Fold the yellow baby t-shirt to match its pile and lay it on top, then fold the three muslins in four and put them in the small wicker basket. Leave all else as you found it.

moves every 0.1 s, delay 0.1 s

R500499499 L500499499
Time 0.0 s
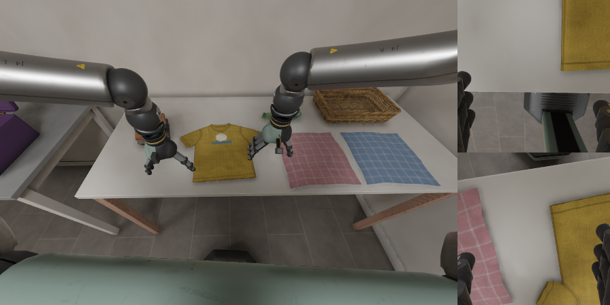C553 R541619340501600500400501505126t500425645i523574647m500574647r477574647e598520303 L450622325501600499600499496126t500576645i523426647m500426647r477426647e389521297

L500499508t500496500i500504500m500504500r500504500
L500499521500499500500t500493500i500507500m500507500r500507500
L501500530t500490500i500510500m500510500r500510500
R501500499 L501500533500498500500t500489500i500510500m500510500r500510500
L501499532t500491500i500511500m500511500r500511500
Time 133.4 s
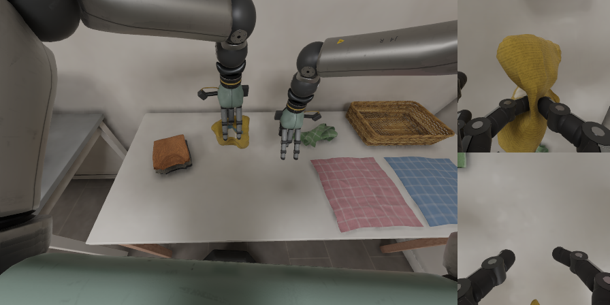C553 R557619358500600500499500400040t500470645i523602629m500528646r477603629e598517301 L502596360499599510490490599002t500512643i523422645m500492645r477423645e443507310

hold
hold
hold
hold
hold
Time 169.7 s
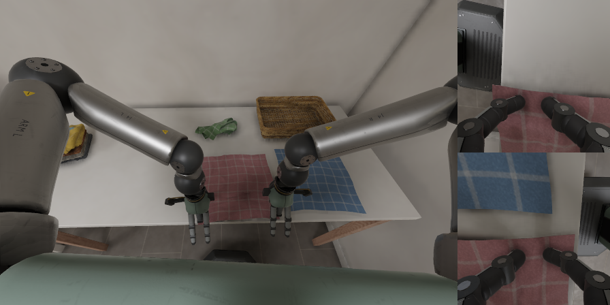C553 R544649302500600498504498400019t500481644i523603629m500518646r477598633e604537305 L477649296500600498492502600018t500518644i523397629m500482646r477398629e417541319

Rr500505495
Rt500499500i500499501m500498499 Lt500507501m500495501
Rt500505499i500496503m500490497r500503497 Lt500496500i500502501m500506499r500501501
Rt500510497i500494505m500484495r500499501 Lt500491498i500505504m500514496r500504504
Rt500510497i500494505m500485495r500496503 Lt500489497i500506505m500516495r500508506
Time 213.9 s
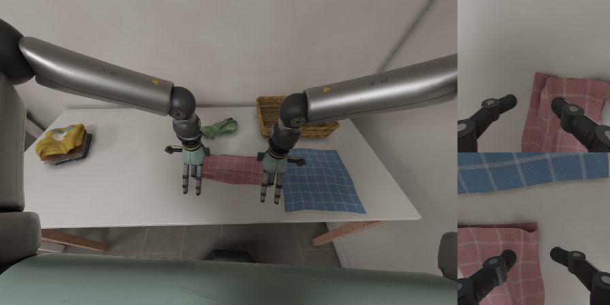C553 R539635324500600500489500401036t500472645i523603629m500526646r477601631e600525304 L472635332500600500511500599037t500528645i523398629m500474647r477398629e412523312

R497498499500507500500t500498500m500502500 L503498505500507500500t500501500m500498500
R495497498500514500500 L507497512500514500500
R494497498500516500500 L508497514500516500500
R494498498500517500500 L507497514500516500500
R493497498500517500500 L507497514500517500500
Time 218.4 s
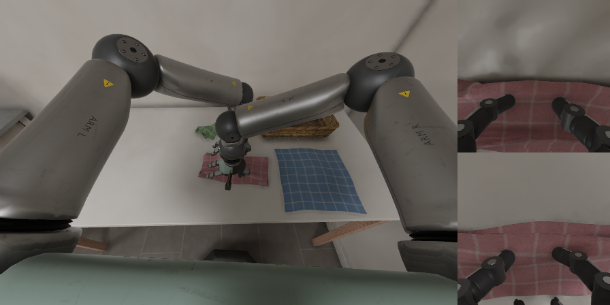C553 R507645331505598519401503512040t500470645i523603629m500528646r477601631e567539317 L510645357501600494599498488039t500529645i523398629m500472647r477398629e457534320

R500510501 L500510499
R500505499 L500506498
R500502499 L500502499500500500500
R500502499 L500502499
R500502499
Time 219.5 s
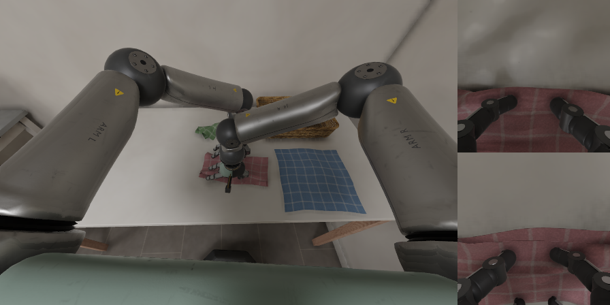C553 R507650332505598521401502512032t500473644i523602630m500523645r477598633e566543318 L510650358501600493599498489031t500526644i523399631m500477645r477398630e458538321

Rt500510498i500493505m500489497r500494504 Lt500490498i500506505m500511497r500506505
Rt500506500i500494505m500495500r500494504 Lt500505502i500495496m500492504r500495496
Rt500501501i500493505m500503502r500496503 Lt500509503
Rt500498502i500494504m500505503r500497502 Lt500509503
Rt500497502i500500499m500506503r500501499 Lt500507503
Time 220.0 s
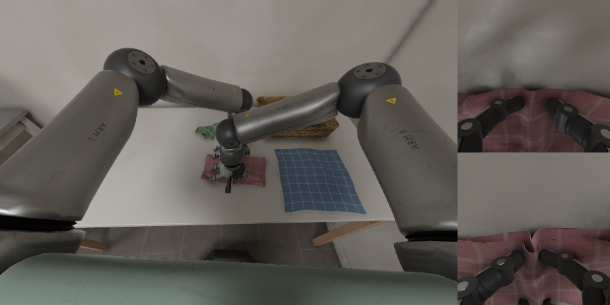C553 R507650332505598520401503512013t500482643i523592638m500513644r477591639e566543317 L510650358502600493599498489023t500523644i523399631m500482645r477399631e458538321

Ri500506496m500505502r500507495 L499501499t500501501m500497502
Ri500514489m500505502r500513490 Lt500498500m500501501
Rt500498501r500510492 Lt500493498i500503503m500508498r500502501
Rt500497502m500505502r500506495 Lt500489496i500506505m500514495r500505505
Rt500499501m500503501 Lt500488496m500514495r500506505
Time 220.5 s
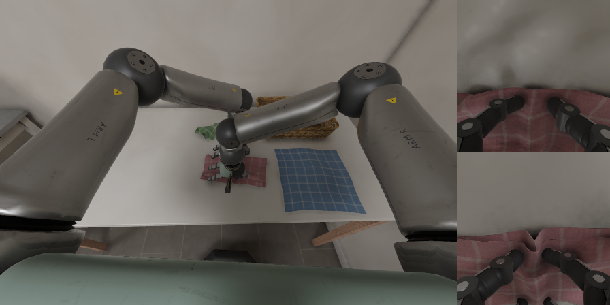C553 R507650332505598520401502512018t500480644i523597634m500516645r477601631e566543318 L510650358502600493599498489020t500522644i523399630m500484645r477399631e458538321

Rt500501500m500499500 Li500506505m500511496r500506505
Rt500505499i500502498m500492498r500498502 Lt500494499i500506505m500506499r500506505
Rt500508497i500498502m500487495r500494505 Lt500498500i500507505m500500501r500507505
Rt500509497i500495504m500487495r500492506 Lt500498501r500507505
Rt500508497i500494505m500490496r500493506 Lt500499501i500504503m500499502
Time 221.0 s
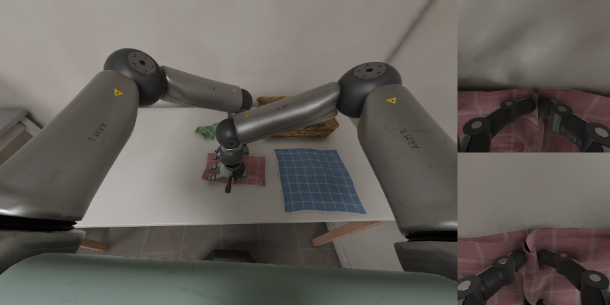C553 R507650332505598520401503512007t500484643i523597634m500509643r477599633e566542317 L510650358501600493599498488001t500513642i523409638m500495642r477408638e458538321

Rt500506499i500494504m500494499r500494505 Lt500500501i500504502m500498502r500503502
Rt500504499i500495503m500497500r500493504 Li500501501m500497502r500500499
Rt500502500i500497502m500499501 Lt500501501i500497498r500497498
Rt500501500m500501501r500497502 Li500496497m500497501
Rt500500501i500502498m500502502r500503498 Lt500502501i500493495m500497501r500496497
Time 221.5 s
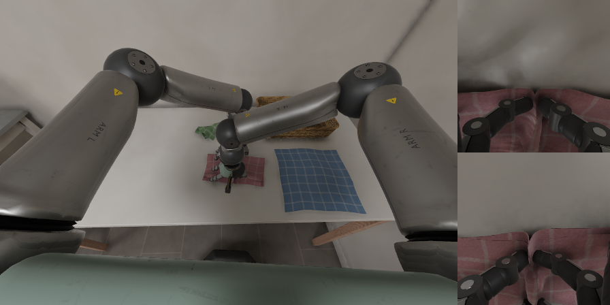C553 R507650332505598520401502512002t500487643i523588641m500506643r477586642e566543317 L510650358502600493599498488004t500513643i523409639m500492644r477410639e458538321

Ri500504497m500503502r500507495 Li500493494r500496497
Ri500506495m500502501r500509494 L500500499500500501500t500501501i500491493m500500501r500495496
R501500499500500501500t500504499m500495498 L500499499t500497500i500495496m500505499r500497498
R501499499500500503500t500508497i500504497m500489495r500504497 L500498499500500502500t500494498i500498499m500510496r500503502e504506500
R500499499501500503500i500502498r500499500 L500499499500500503500t500492497i500502502m500512495r500507504e506508500
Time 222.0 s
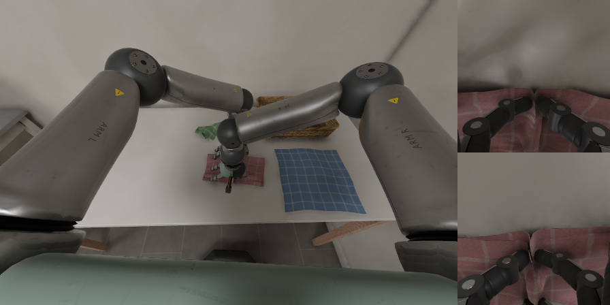C553 R507650332504598520401501512001t500487643i523589640m500507644r477593637e567543317 L510649358500600493599499489003t500513644i523404635m500492645r477405635e458538321

R500496499501500502500i500501499m500490496r500497502 L501497498t500492497i500504503m500511495r500507504e507504499
R500485499t500507498i500501499e504489498 L500485498i500505504r500507504e502495499
R500473499r500501499e505480497 L499473498500500501500i500504503r500507504
R500467499i500503498 L499466499r500507504
R500467499t500508497m500489495 L499466499i500502501r500507503
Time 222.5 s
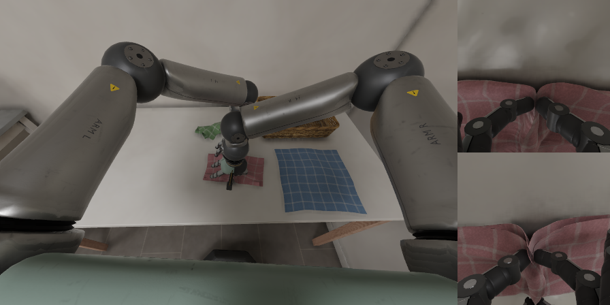C553 R507641332501598521401498512001t500488643i523585643m500507644r477586642e570538316 L510641357497600493599502488000t500511643i523410639m500493644r477415642e459536320

R500466500501500500500r500503498 L500467500502500500500r500506503
R500466501502500499500e500471493 L500466500503500499500
R500466500503500499500e496464490 L499465500503500499500i500503502
R499465500503500499500e497466489 L499464500502500499500i500504502
R499466500503500499500e497466487 L500466500502500499500
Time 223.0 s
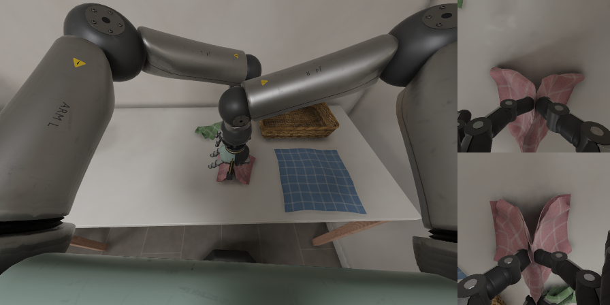C553 R507623332501597525401499511001t500488644i523585642m500507644r477585642e571523312 L510623358499600497599501489000t500511643i523412641m500493644r477422645e455524317

R500466501503500499500e497467486 L500466501503500499500
R500466500503500499500e500474487 L499466500503500500500i500503502
R500466500503500499500e502478487 L500466500503500500500i500504502
R500465501503500499500e499472483 L501465500503500499500e500479489
R500465501503500499500e498471481 L500464500503500499500i500501500
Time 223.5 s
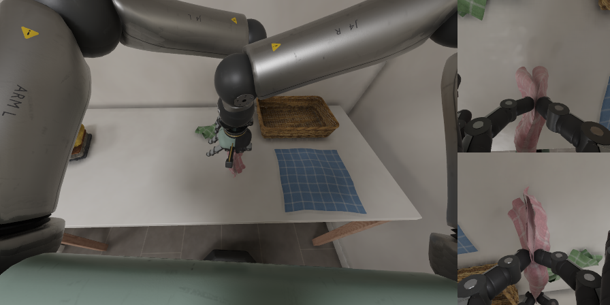C553 R507605334503595530401499511001t500488644i523585642m500507644r477585642e571507305 L510605359500600503599501489000t500511643i523418644m500493644r477422645e452513313

R500465500503500499500e500476483 L499464500503500499500i500501500
R499468500502500499500 L499468500503500500500i500502501
R500480501 L499481501i500503501
R500493500501500500500 L501494500
hold
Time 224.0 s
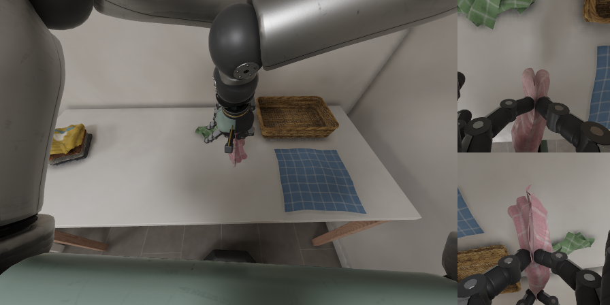C553 R507590335504594534401500511001t500488644i523585642m500507644r477586642e571495297 L510590360500600507599500489000t500511643i523422645m500493644r477422645e451503308

hold
hold
L499499498
hold
hold
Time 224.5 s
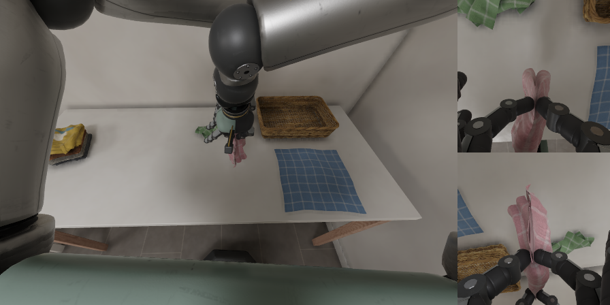C553 R507590335504594534401500511001t500488644i523586642m500507644r477586642e571495297 L510590360500600507599500489000t500511643i523422645m500493644r477422645e452503308

hold
hold
hold
hold
hold
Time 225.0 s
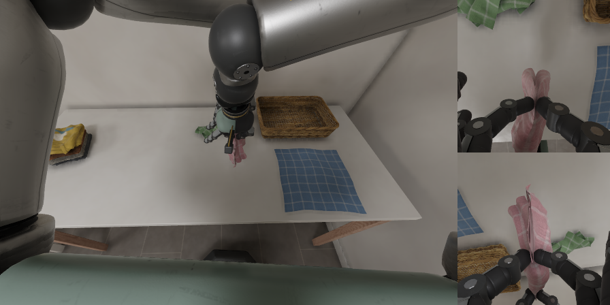C553 R507590335504594534401500511001t500488644i523586642m500507644r477586642e571495297 L510590360500600507599500489000t500511643i523422645m500493644r477422645e451503308

hold
hold
hold
hold
hold
hold
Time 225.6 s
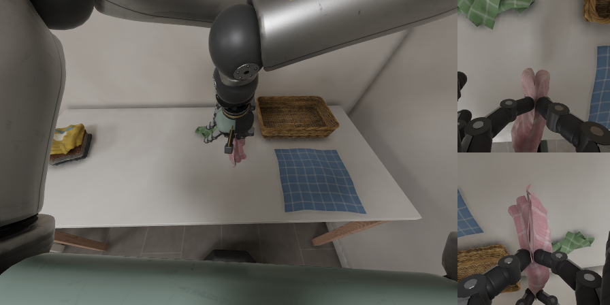C553 R507590335504594534401500511001t500488644i523586642m500507644r477586642e571495297 L510590360500600507599501489000t500511643i523422645m500493644r477422645e451503308

hold
R489498501500497500500 L486497500501497499500
R479496502501494500500 L473496502501494499500
R473495503501493500500 L466495502501493500500
R473495503501493500500 L466495502501493500500
R474495502501492500500 L468495502501493500500
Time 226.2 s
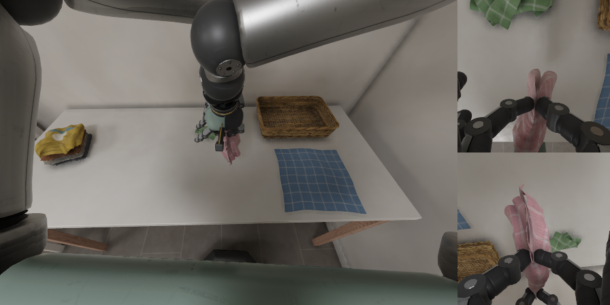C553 R498589336501594535400500503001t500488644i523586642m500507644r477586642e566495298 L499589361500600509600500497000t500511643i523422645m500493644r477422645e443502308

R475495502501492500500e482499499 L469495502501493501500
R476495503501493500500e482499499 L469495502501493501500
R476495503501493500500e482501500 L468495502501492500500
R475495502501493501500e484502501 L469495502501492500500
R475495503501493501500e483502500 L469495502501493501500
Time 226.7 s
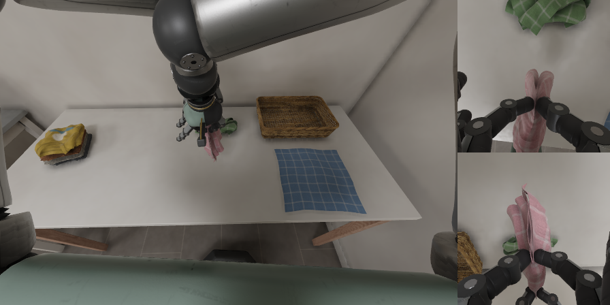C553 R484586338496593536401500489001t500489644i523586642m500507644r477586642e556495297 L481587363499599510599500511000t500511643i523422645m500493644r477422645e429500305

R476495503501493500500 L470495502501493501500
R476495502501492500500 L469495502501493500500
R475495502501492501500 L468495502501493500500
R477496502501493501500 L471495502501493500500
R487497501 L483497501
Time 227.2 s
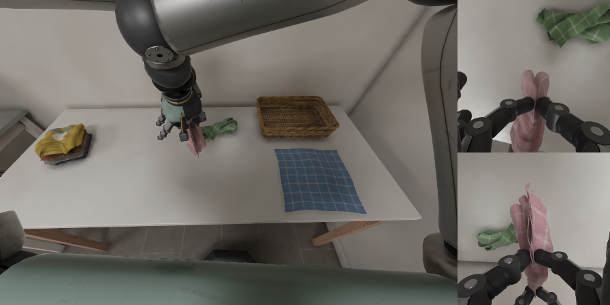C553 R470584340490593536403500475001t500489644i523586642m500507644r477586642e547496297 L464584365497599512597500524000t500511643i523422645m500493644r477422645e418500302

R498498500500499500500
L502499499500499501500
R503499499
hold
hold
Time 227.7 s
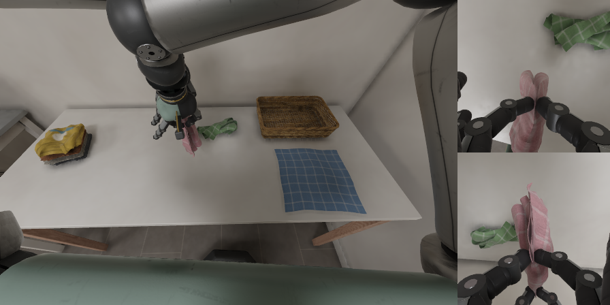C553 R468584341490593536404500473001t500489644i523586642m500507644r477586642e545496297 L461584365496599512596500527000t500511643i523422645m500493644r477422645e415500301

hold
hold
hold
hold
B501499499
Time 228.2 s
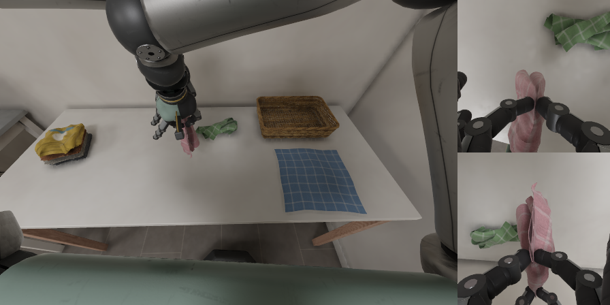C553 R468584341490593536404500473001t500489644i523586642m500507644r477586642e545496297 L461584365496599512596500527000t500511643i523422645m500493644r477422645e416500301

B506496497
B514489493
B523482488
B531475484
B537470480
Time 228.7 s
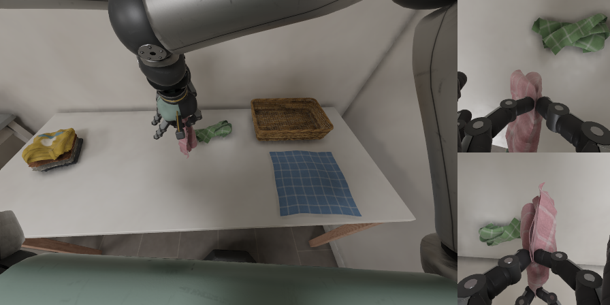C553 R469584342490593537404500473001t500489644i523586642m500507644r477586642e545496297 L462584366497599512596500527000t500511643i523422645m500493644r477422645e416500300

B543465477
B547462475
B549460474
L501498498 B550459472
B551458472
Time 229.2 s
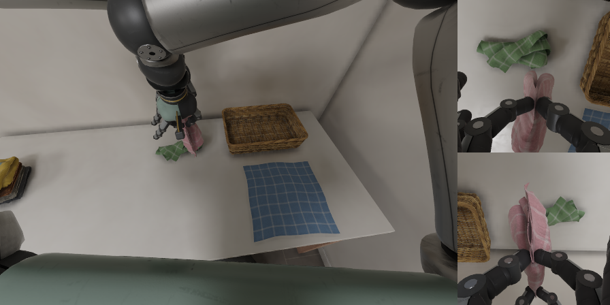C553 R468584341490593536404500473001t500489644i523586642m500507644r477586642e542496294 L461584366496599512596500527000t500511643i523422645m500493644r477422645e413500297

B550459473
B547462475
B542466477
B535472481
B529477485
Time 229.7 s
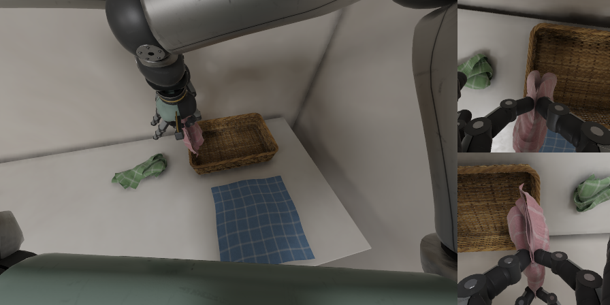C553 R468584340490593536404500473001t500489644i523586642m500507644r477586642e542496294 L461584365496599512596501527000t500511643i523422645m500493644r477422645e412500297

B521483489
L498499497 B513490493
hold
hold
hold
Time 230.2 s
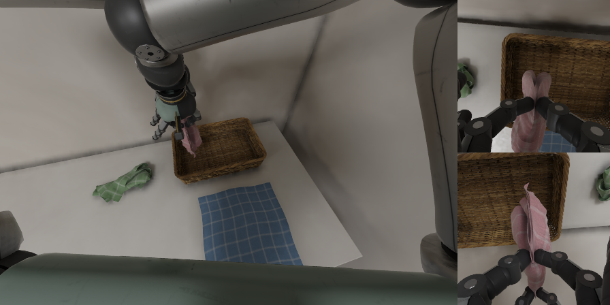C553 R468584340489593536404500473001t500489644i523587642m500507644r477586642e544496296 L461584365496599512596501527000t500511643i523422645m500493644r477422645e414500300

hold
hold
hold
hold
hold
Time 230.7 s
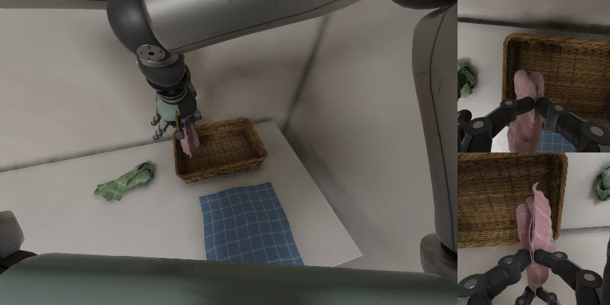C553 R468584341490593536404500473001t500489644i523587642m500507644r477587642e545496296 L461584365496599512596500527000t500511643i523422645m500493644r477422645e416500301

hold
hold
hold
hold
hold
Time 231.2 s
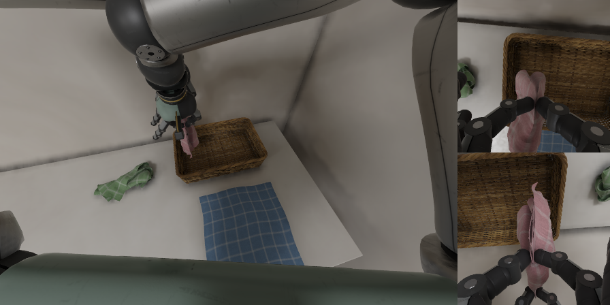C553 R468584341490593536404500473001t500489644i523587642m500507644r477587642e545496297 L461584365496599512596500527000t500511643i523422645m500493644r477422645e416500301

hold
hold
hold
hold
hold
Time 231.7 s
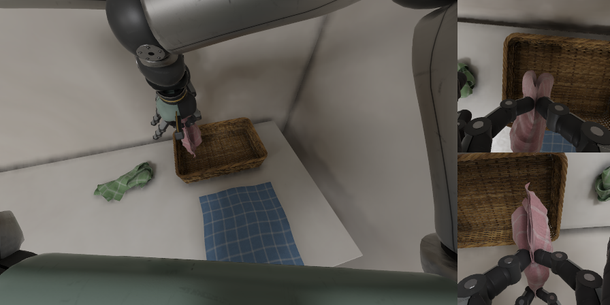C553 R468584341490593536404500473001t500489644i523587642m500507644r477587642e545496297 L461584365496599512596500527000t500511643i523422645m500493644r477422645e416500301

hold
hold
hold
hold
hold
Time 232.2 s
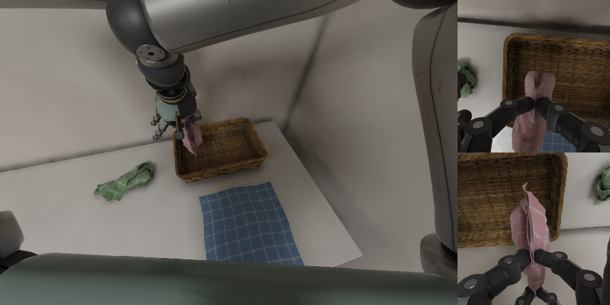C553 R468584341490593536404500473001t500489644i523587642m500507644r477587642e545496297 L461584365496599512596500527000t500511643i523422645m500493644r477422645e416500301

hold
hold
hold
hold
hold
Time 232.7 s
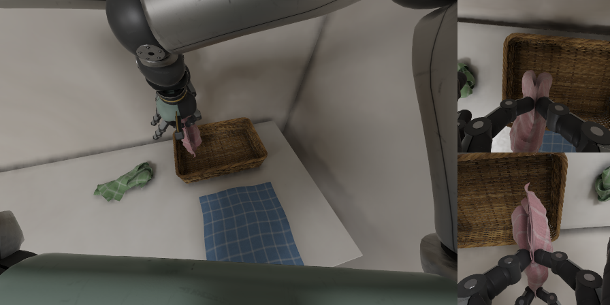C553 R468584341490593536404500473001t500489644i523587642m500507644r477587642e545496297 L461584365496599512596500527000t500511643i523422645m500493644r477422645e416500301

hold
hold
hold
hold
hold
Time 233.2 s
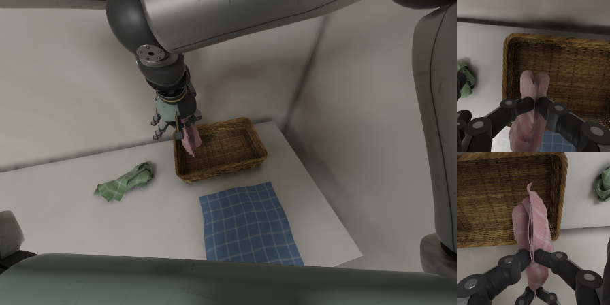C553 R468584341490593536404500473001t500489644i523587642m500507644r477587642e545496297 L461584365496599512596500527000t500511643i523422645m500493644r477422645e416500301

hold
hold
hold
hold
hold
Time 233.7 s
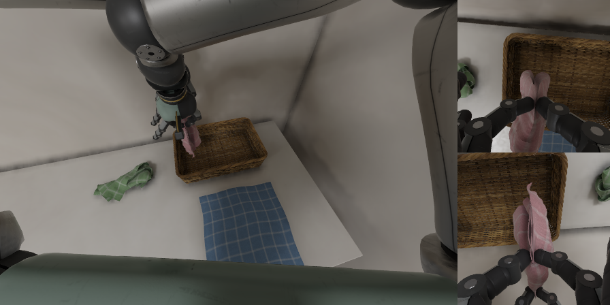C553 R468584341490593536404500473001t500489644i523587642m500507644r477587642e545496297 L461584365496599512596500527000t500511643i523422645m500493644r477422645e416500301

hold
hold
hold
R499511499499500500500 L499511499499500500500
R497523499498500499500 L497523499498500499500
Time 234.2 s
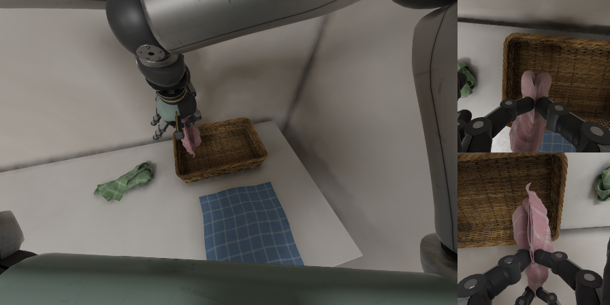C553 R468584341490593536404500473001t500489644i523587642m500507644r477587642e545496297 L461584366497599512596500527000t500511643i523422645m500493644r477422645e416500301

R496528500497500499500 L496528500497501499500
R495528500497501500500 L496528501497501499500
R496527499497501500500 L497527500497500499500
R497526499498500499500 L497526499498500499500
R497527498498500499500e488516506 L497527499498501500500
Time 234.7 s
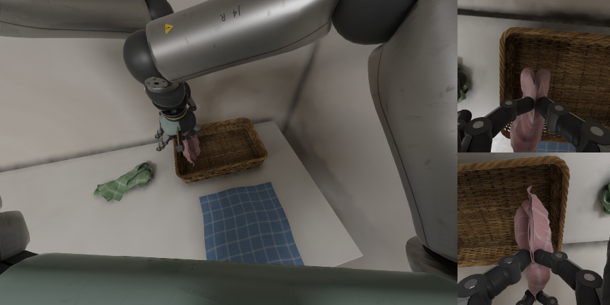C553 R465600341492595531403500474001t500489644i523587642m500507644r477587642e540505301 L459600366499600506596500527000t500511643i523422645m500493644r477422645e414508305

R497526499497500500500e490515506 L497526499498501500500
R499521499 L500521499498500500500
R503516500499500501500 L502516499
R504513499499500501500 L503513499499500501500
R505512499498500501500 L505512500499500501500
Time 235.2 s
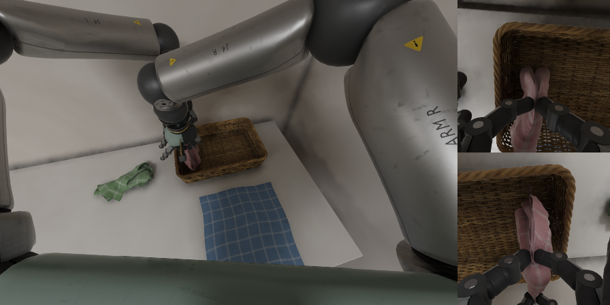C553 R465612341492596527403499474001t500489644i523587642m500507644r477587642e537512304 L458612366498600502597501526000t500511643i523422645m500493644r477422645e414515309

R512512502498500502500 L513512502498500502500
R521512505498500503500 L521512505498500503500
R526511506498500503500 L526511506498500503500
R527511506498500503500 L527512505498500503500
R524513505499500504500 L524513504499500503500
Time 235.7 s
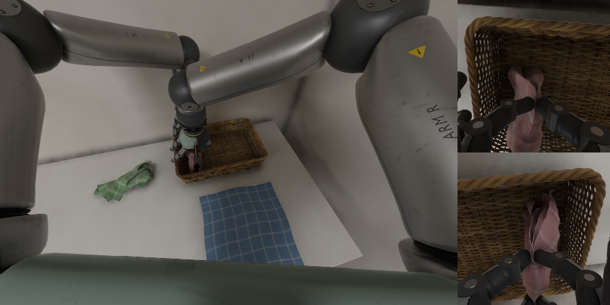C553 R473619343488596524404494474001t500489644i523587642m500507644r477587642e545516309 L467619368494600498596506526000t500511643i523422645m500493644r477422645e425519314

R521514504499500504500e524509506 L521514504500500503500
R520515504499500503500e522509505 L520515504500500504500
R521515505499500503500e524510505 L521515504499500504500
R522515505499500504500 L522515504499500504500
R521515505499500504500 L521515504500500504500
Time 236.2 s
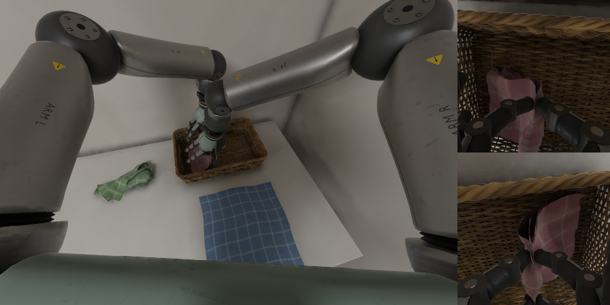C553 R485628346481596521404487474001t500489644i523587642m500507645r477587642e559520312 L478628371487599496596513526000t500511643i523422645m500493644r477422645e442526319

R517516504500500504500 L518515503500500503500
R514516502499500504500 L513516503499500503500
R513516502499500504500 L512518502499500504500
R513517503499500504500 L513517502500500504500
R514517503499500503500 L513517502500500503500
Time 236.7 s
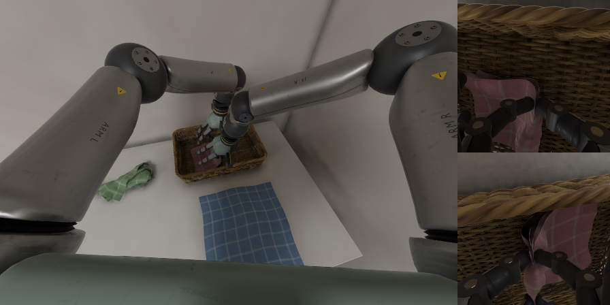C553 R493637348474595520405480475001t500489644i523587642m500507645r477587642e571527314 L487637374480598494594521525000t500511643i523422645m500493644r477422645e460536320

R513515503500500503500e512512501 L512515502500500503500
R507510501e508506500 L508510500
R502503499500500501500 L503502499500501501500
L498499498
hold
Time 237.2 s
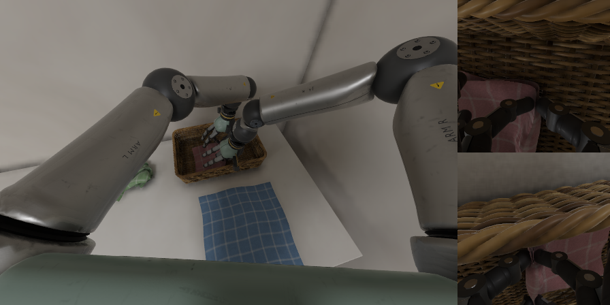C553 R497643349471594519406476475001t500489643i523587642m500507645r477587642e576532314 L491643375476597494594524525000t500511643i523422645m500493644r477422645e472545317

hold
hold
hold
hold
L499499498e504514499
R501501500498500499500 L501501498e507517498
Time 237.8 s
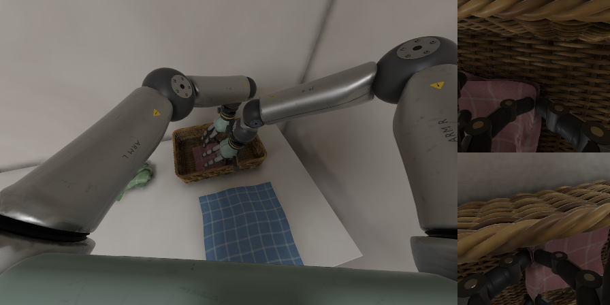C553 R497643350471594519406476475001t500489643i523587642m500507645r477587642e577532314 L491643375476597494594524524000t500511643i523422645m500493644r477422645e472545317

R503504501497499499500i500503498r500503498 L502504498e510513497
R503503501498499497500t500503498i500504497m500495497r500504497 L502503498500500498500t500498499i500493497m500505498r500493497
R503500500501500495500t500494501i500507495m500506501r500507495 L501501499501500495500t500506501i500483491m500493501r500486492
R502499499502500494500t500488501i500512491m500514502r500512491 L500499499502499493500t500512501i500482489m500486502r500482489
R502499499502500493500t500487501i500512491m500516502r500512491 L501499498502499493500t500513501i500483487m500484502r500484490
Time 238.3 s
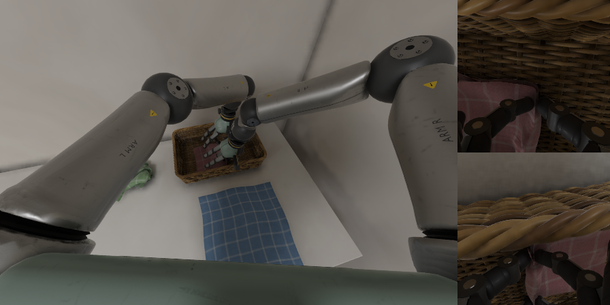C553 R499644350476595517405480475004t500487644i523589640m500509645r477588640e574532314 L492644375481598495595520525004t500513644i523411640m500491645r477414641e470548318

R502499500502500493500t500491501m500511501 L502499499502500494500t500509501i500489491m500489502r500486490
R503500500501501494500 L502499500502501494500
R503500500501501494500i500504497m500501500r500504497 L503499500502500494500
R503499500502500494500i500504496r500504497 L503499499501500494500
R506499500i500504496r500504496 L506499500501500495500
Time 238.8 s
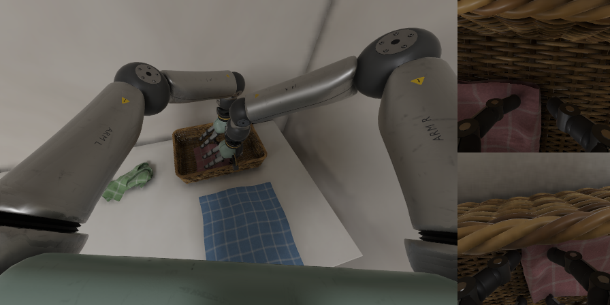C553 R501644351487597520404493475028t500476645i523599633m500522646r477599633e567530315 L494644376492600498596508526028t500524645i523398629m500478647r477398629e458544321

R509500501501500498500r500503497 L509500501
R512501502501500498500r500504497 L511500501501500498500
R513500503500500498500 L512500501
R512500502500500498500 L511500501500500498500
R511500502501500498500r500501499 L511500501500500498500
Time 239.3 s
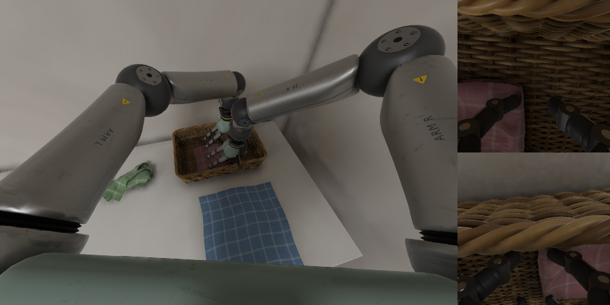C553 R506645352492597521403497474028t500476645i523602629m500522646r477602630e568529315 L500645377497600499597503526028t500524645i523398629m500478647r477397629e459545321

R511500502501500498500e502497499 L510500502501500498500
R509498502501500498500 L509498501
R505486500501500497500 L505486500501500498500
R500474499501500497500 L500473498501500497500
R497468498501500497500 L496467497501500496500
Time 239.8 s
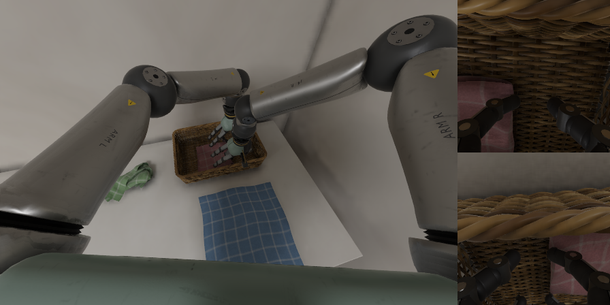C553 R511641353496597523403502474028t500476645i523602629m500522646r477602629e568526313 L504641378501600500597499526028t500524645i523398629m500478647r477397629e462545320

R496467497501500497500 L496467497501500496500
R495468495502500497500e493479492 L494468495502500497500
R493470492504500498500e492479492 L493470492503500498500
R492472491506500499500e494481492 L491471491504500499500
R492471491506499499500 L491470491504499499500
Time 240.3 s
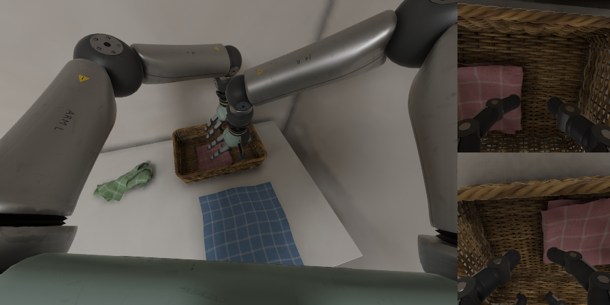C553 R508624351500596527404507475028t500476645i523602629m500522646r477602629e567515309 L502624376506600505596493525028t500524645i523398629m500478647r477397629e449533321

R492471491506499499500 L492471490504499499500
R492474491505500499500 L492474491504500499500
R495483494 L495483495
R498494497501500500500
L501500499500500500500
